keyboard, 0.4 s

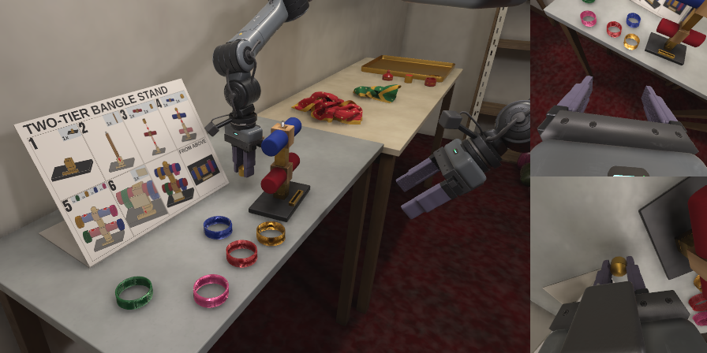R -51 482 942, 0 100 0, 70 0 -72, 29. L 263 370 625, -71 69 13, 19 1 98, 88. Base. Camera 532, 0 47 88, 100 -1 0

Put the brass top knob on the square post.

R> d8 r90 s7 q4 x29
